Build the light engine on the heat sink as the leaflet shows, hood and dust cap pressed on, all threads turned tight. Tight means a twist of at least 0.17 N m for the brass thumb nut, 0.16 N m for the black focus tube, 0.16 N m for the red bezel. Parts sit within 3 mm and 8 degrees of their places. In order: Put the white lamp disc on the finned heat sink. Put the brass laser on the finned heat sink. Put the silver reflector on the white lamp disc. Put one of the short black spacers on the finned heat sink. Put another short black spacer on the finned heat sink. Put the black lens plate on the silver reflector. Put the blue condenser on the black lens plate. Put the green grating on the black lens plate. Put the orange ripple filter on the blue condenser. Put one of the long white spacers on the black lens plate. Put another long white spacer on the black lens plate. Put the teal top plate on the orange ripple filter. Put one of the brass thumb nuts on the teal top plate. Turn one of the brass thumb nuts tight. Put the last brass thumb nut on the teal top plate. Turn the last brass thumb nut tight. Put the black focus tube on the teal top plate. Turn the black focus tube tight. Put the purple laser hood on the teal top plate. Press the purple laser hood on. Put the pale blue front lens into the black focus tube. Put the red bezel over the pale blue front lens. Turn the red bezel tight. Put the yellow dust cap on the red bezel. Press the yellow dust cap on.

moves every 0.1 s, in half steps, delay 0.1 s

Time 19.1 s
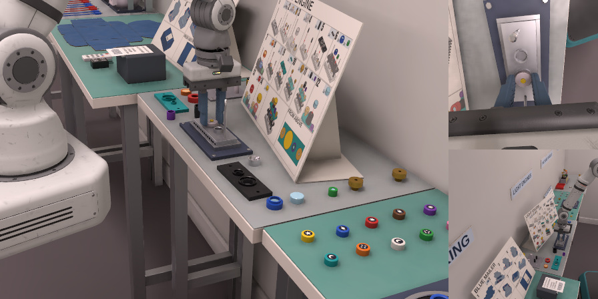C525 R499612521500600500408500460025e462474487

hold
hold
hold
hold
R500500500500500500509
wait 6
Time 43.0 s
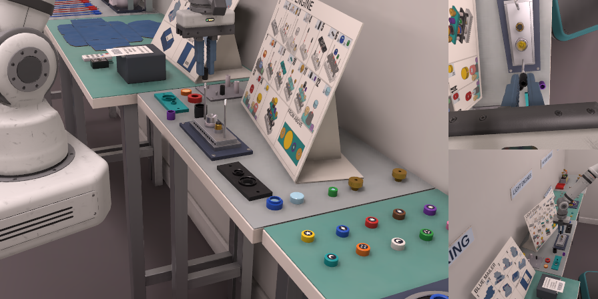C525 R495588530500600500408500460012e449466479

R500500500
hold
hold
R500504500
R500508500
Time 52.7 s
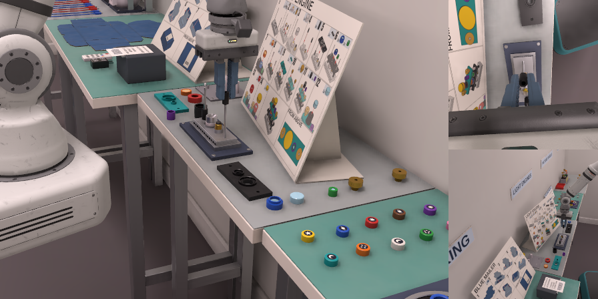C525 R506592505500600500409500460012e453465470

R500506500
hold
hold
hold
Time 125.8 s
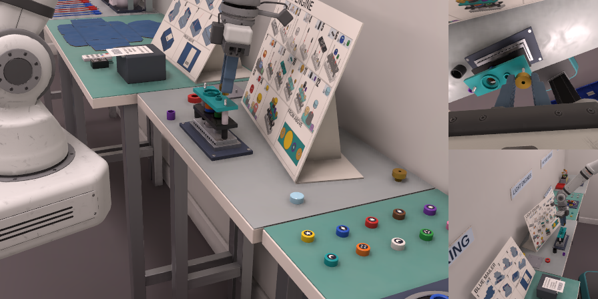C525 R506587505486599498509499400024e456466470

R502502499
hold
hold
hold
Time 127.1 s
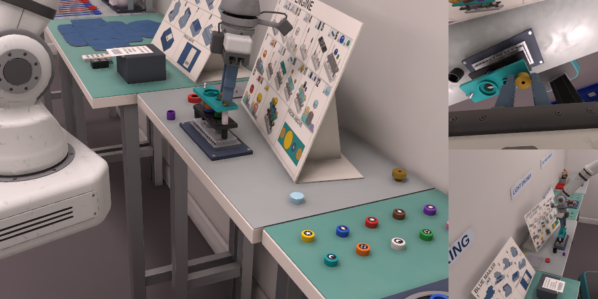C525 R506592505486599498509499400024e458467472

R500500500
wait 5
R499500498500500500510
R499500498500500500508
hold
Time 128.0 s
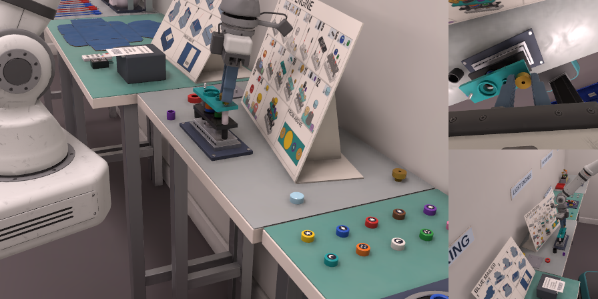C525 R506592505486599498509500400026e458467472

hold
R500500500501500497500
R500500500502500484500
R500498500504494473500
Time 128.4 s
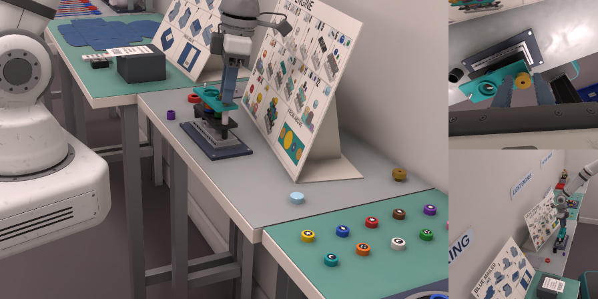C525 R506592505488599499509500400032e456466471

R498496501505460479500
R498498501502432492500
R503502501499450498500
R500500500500482500500
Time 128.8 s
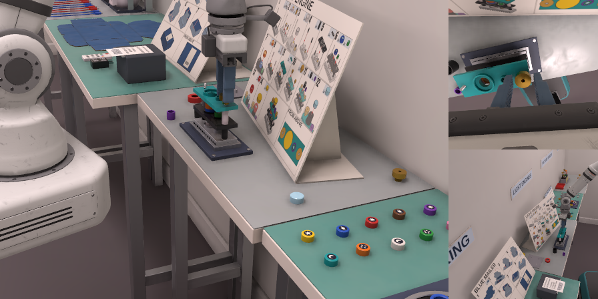C525 R506592505500600500539500408032e453465470

hold
R500500500500500500488
hold
hold
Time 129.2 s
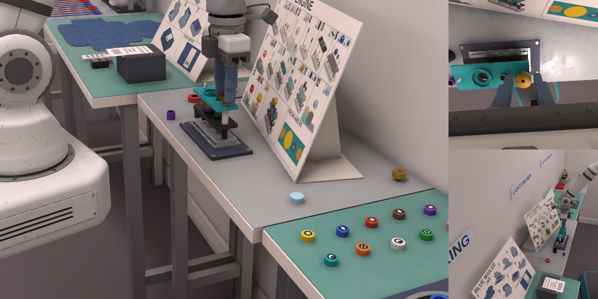C525 R506592505500600500543500410031e453465470

hold
hold
hold
R500500500500508500495
R500500500500544500500
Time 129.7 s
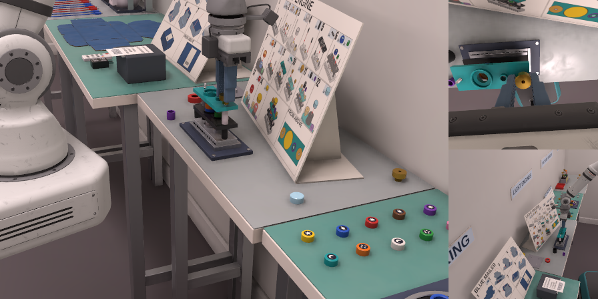C525 R506592505500600500542500409023e453465470

R500500500500582500500
R500500500502600499500
R500500500502604499500
R500500500501606502500
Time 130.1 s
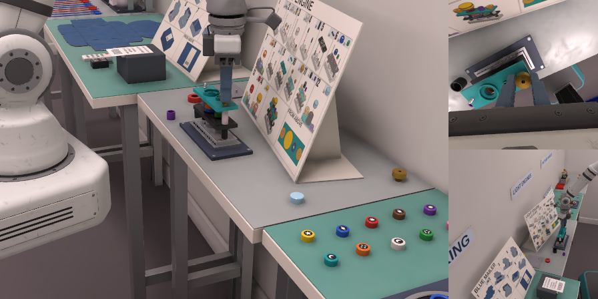C525 R506592505500600500483500401023e452465470

R500500500501606502500
R500500500500606500500
R500500500500606500500
R500500500500604500500
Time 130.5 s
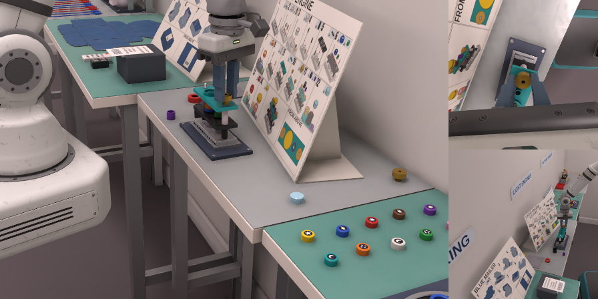C525 R506592505500600500418500443023e453465470

R500500500500604500500
R500500500500606500500
R500500500500606500500
R500500500500604500500
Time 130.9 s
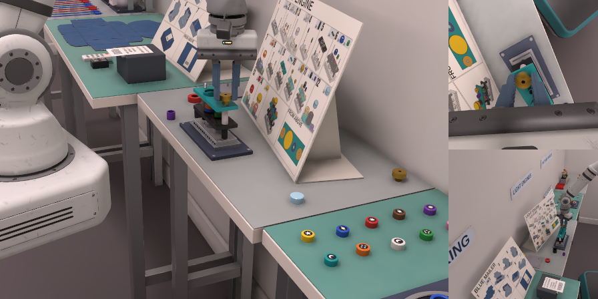C525 R506592505500600500402500518023e453465470

R500500500502604499500
R500500500502606499500
R499500498501606502500
R500500500501606502500
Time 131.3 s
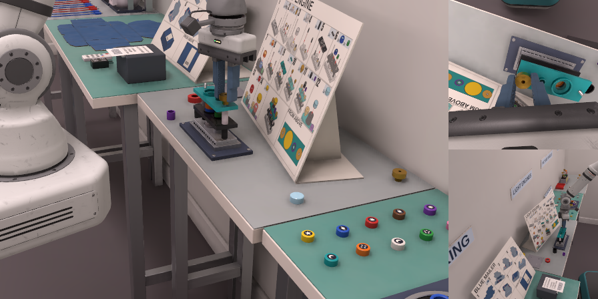C525 R506592505500600500444500583023e453465470

R500500500500606500500
R500500500500604500500
R500500500502604499500
R500500500502606499500
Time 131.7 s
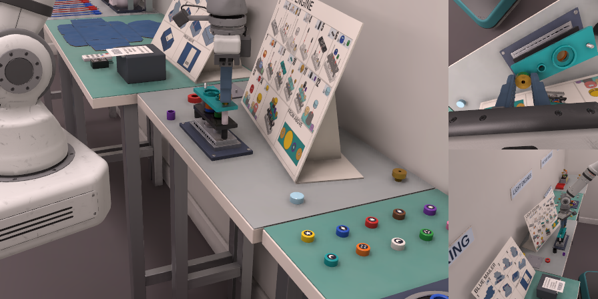C525 R506592505500600500519500598023e453465470

R500500500500606500500
R500500500501604502500
R500500500502604499500
R500500500500606500500
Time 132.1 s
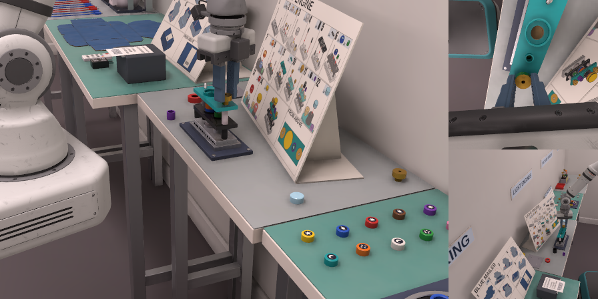C525 R506592505500600500583500556023e453465470

R500500500500606500500
R500500500500606500500
R500500500502604499500
R500500500502604499500
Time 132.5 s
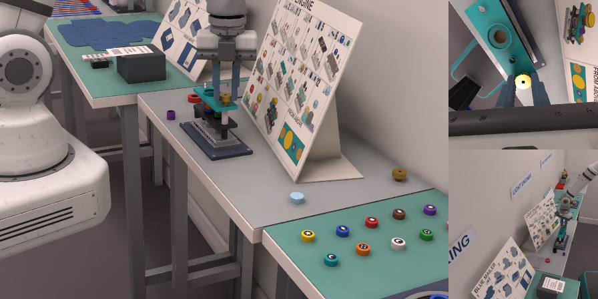C525 R506592505500600500598500480023e453465470

R500500500500598500500
R500500500500562500500
R500500500500522500500
R500500500500504500500
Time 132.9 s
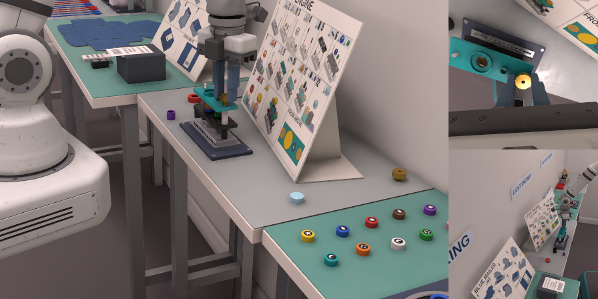C525 R506592505500600500572500431023e453465470

hold
R500500500500500500510
R500500500500500500509
hold
hold
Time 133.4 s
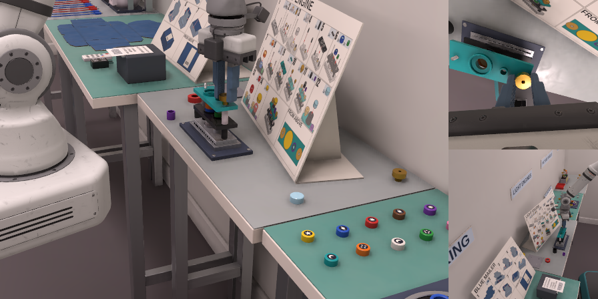C525 R506592505500600500572500430030e453465470

R500500500500492500500
R500500500500454500500
R500500500500412500500
R500498500500392500500
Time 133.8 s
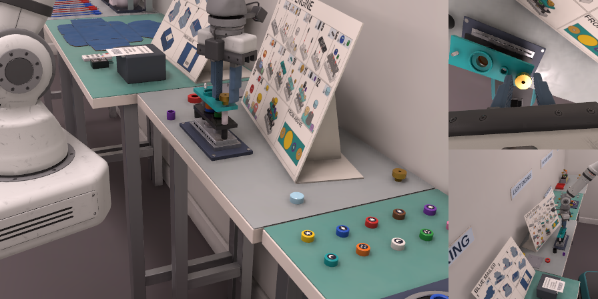C525 R506592505500600500586500449032e453465470

R500498500500388500500
R500500500500388500500
R500500500500390500500
R500500500500390500500
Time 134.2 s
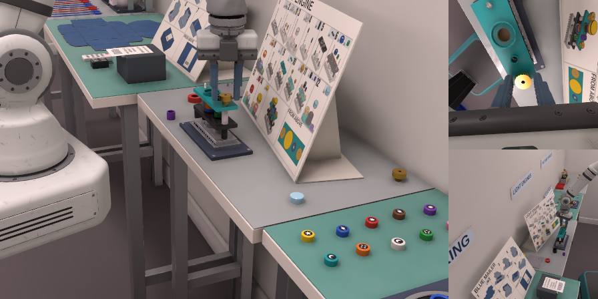C525 R506592505500600500595500530032e453465470

R500500500499388498500
R500500500499388498500
R500498500500388500500
R500498500498390501500
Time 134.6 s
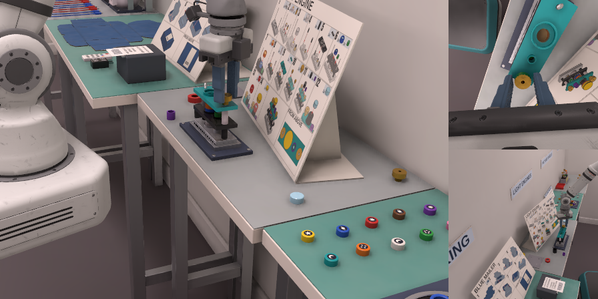C525 R506592505500600500542500591032e453465470

R500500500498390501500
R500500500500388500500
R499500498500388500500
R499500498500388500500
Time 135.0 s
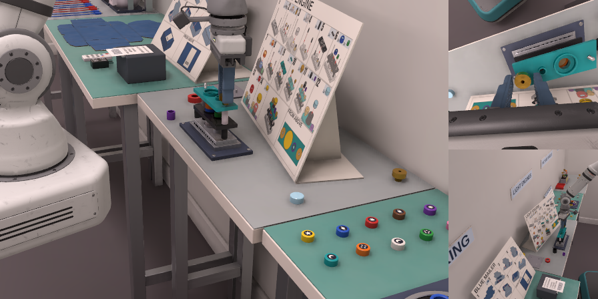C525 R506592505500600500461500592032e453465470

R500500500500388500500
R500500500499390498500
R500500500499390498500
R500498500500388500500
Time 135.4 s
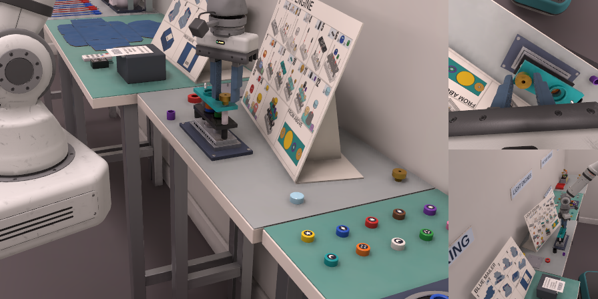C525 R506592505500600500406500533032e453465470

R500498500500388500500
R500500500500388500500
R500500500500388500500
R500500500500390500500
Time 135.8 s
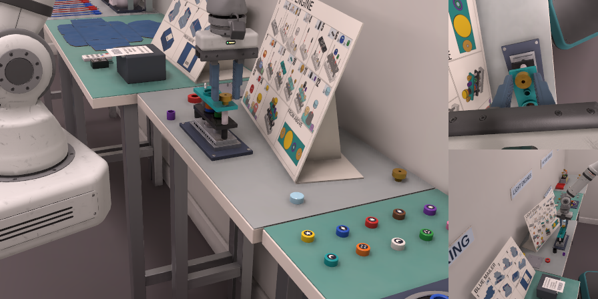C525 R506592505500600500413500451032e453465470

R500500500499390498500
R500500500499388498500
R500500500500388500500
R500500500500388500500
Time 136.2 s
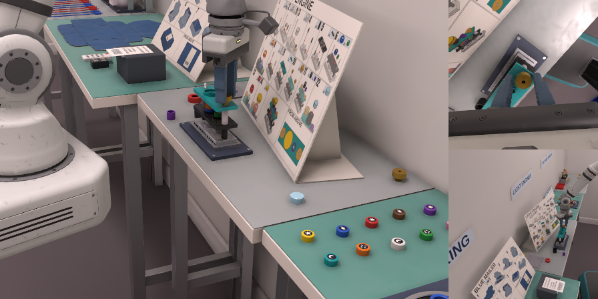C525 R506592505500600500477500403032e453465470

R500498500500396500500
R500498500500436500500
R500500500500478500500
hold
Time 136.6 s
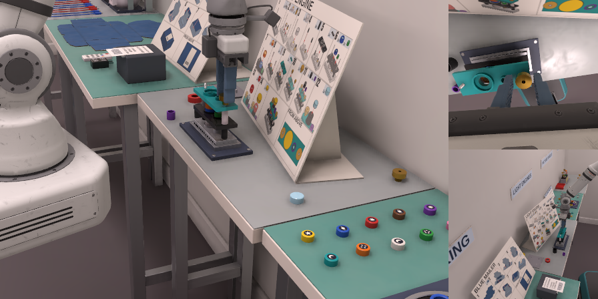C525 R506592505500600500536500407032e453465470

R500500500500500500488
hold
hold
hold
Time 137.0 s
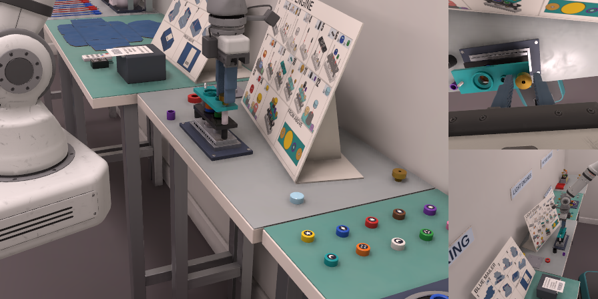C525 R506592505500600500537500407025e453465470

hold
hold
R500500500500508500494
R500500500500546500500
R500500500500588500500
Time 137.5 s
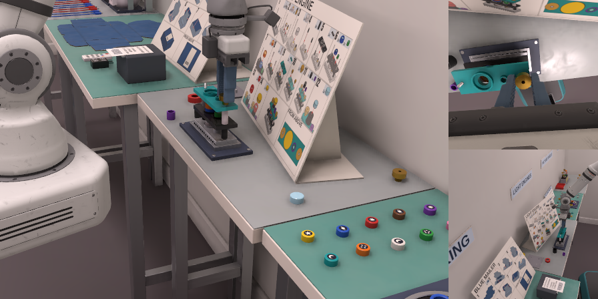C525 R506592505500600500530500405024e453465470

R500500500500608500500
R500500500500610500500
R500500500500610500500
R500500500500612500500
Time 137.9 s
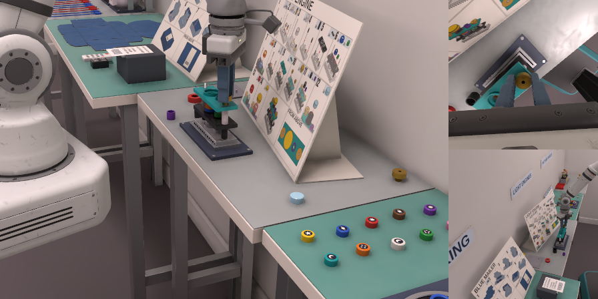C525 R506592505500600500454500411024e453465470

R500500500500612500500
R500500500502612499500
R500500500502612499500
R500500500500612500500
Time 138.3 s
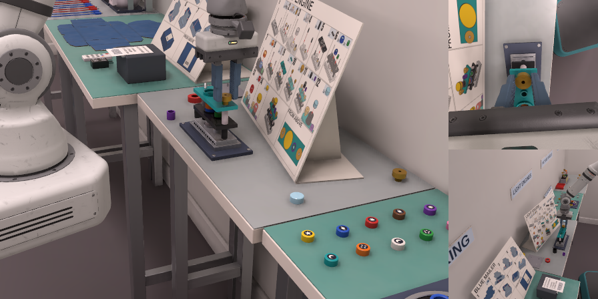C525 R506592505500600500403500475024e453465470

R500500500500610500500
R500500500500610500500
R500500500502612499500
R501500502502612499500
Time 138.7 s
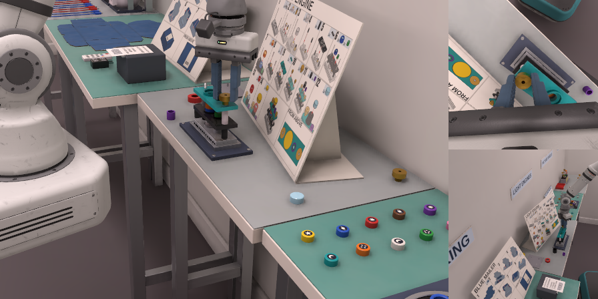C525 R506592505500600499417500555024e453465470

R501500502501612502500
R500500500501612502500
R500500500502612499500
R500500500502610499500
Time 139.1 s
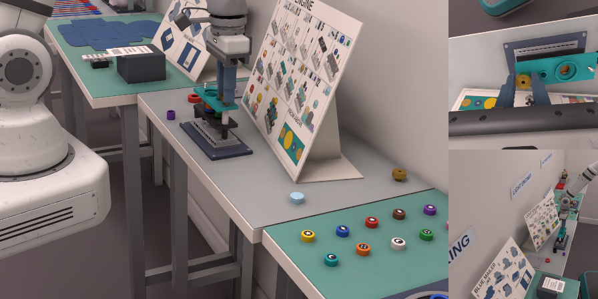C525 R506592505500600500485500599024e453465470

R500500500501610502500
R500500500501612502500
R500500500500612500500
R500500500500612500500
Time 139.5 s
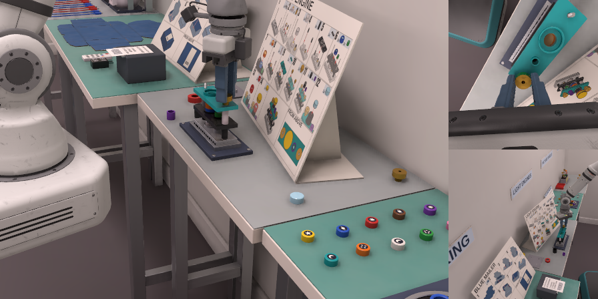C525 R506592505500600500563500577024e453465470

R500500500502612499500
R499500498502606499500
R499500498500580500500
R500500500500552500500
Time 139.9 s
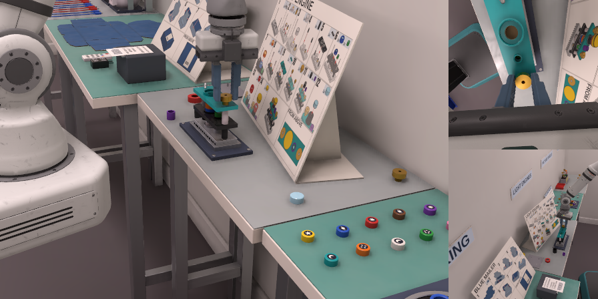C525 R506592505500600500600500509024e453465470

R500500500500540500500
R500500500500536500500
R500500500500536500500
R500500500500542500500
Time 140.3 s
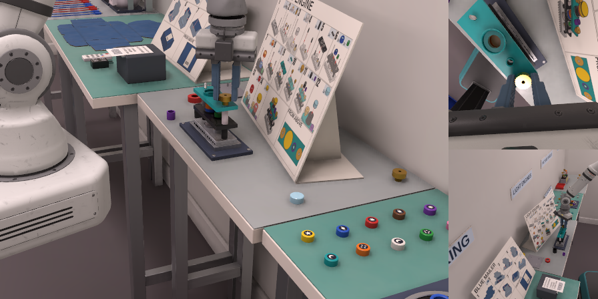C525 R506592505500600500598500479024e453465470

R500500500500568500500
R500500500500588500500
R500500500500562500500
hold
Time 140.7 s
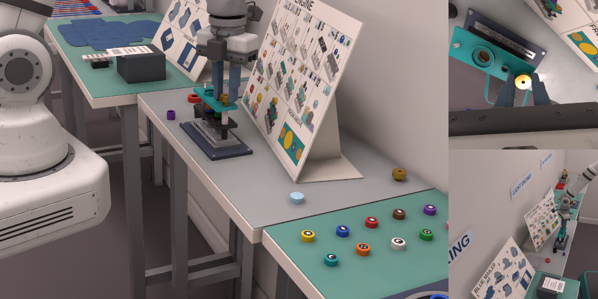C525 R506592505500600500575500434024e453465470

hold
R500500500500500500500
R500500500500500500510
R500500500500500500508
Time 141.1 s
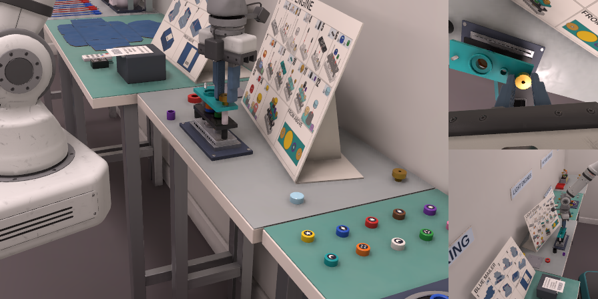C525 R506592505500600500572500431024e453465470

hold
hold
R500500500500492500500
R500500500500454500500
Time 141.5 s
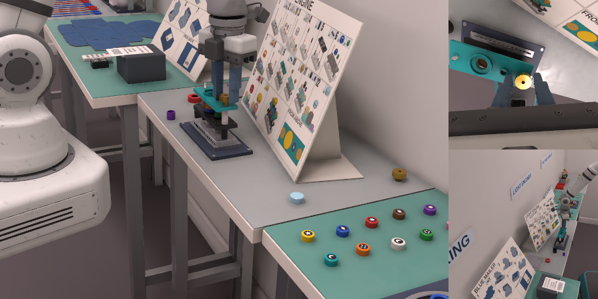C525 R506592505500600500574500433032e453465470

R500500500500412500500
R500500500500394500500
R500500500500390500500
R500498500500388500500
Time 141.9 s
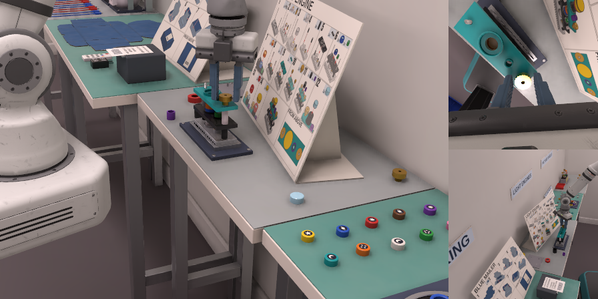C525 R506592505500600500600500499032e453465470

R500498500500388500500
R500500500500390500500
R500500500500390500500
R499500498500388500500
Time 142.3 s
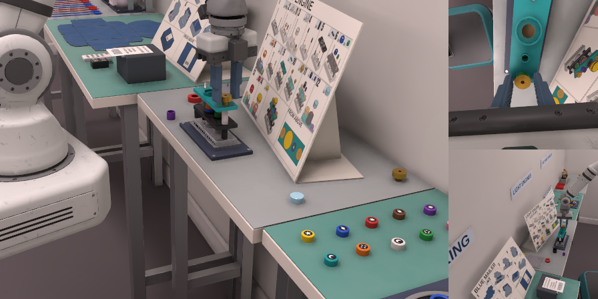C525 R506592505500600500568500573032e453465470

R499500498500388500500
R500500500500388500500
R500500500500390500500
R500500500499390498500
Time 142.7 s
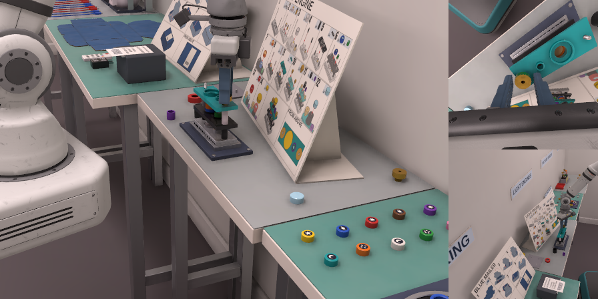C525 R506592505500600500491500600032e453465470

R500498500499388498500
R500498500500388500500
R500500500500390500500
R500500500500390500500
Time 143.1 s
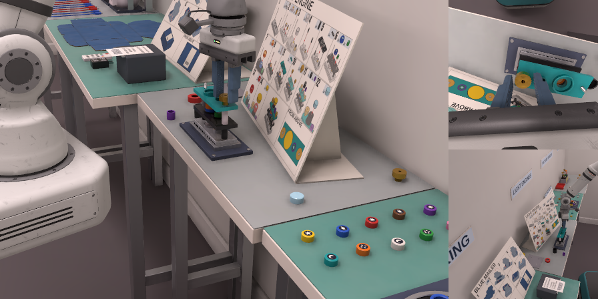C525 R506592505500600500420500560032e453465470

R498500501499388498500
R500500500499388498500
R500500500498388501500
R500500500498390501500
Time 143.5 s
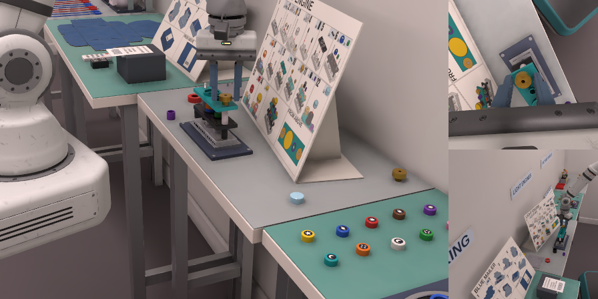C525 R506592505500600500402500481032e453465470

R500500500500390500500
R499498498500388500500
R500498500500388500500
R500500500500388500500
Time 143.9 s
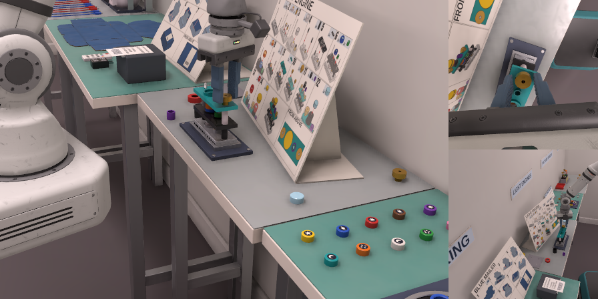C525 R506592505500600500448500415032e453465470

R500500500500390500500
R500500500500390500500
R500500500502396499500
R500500500502434499500
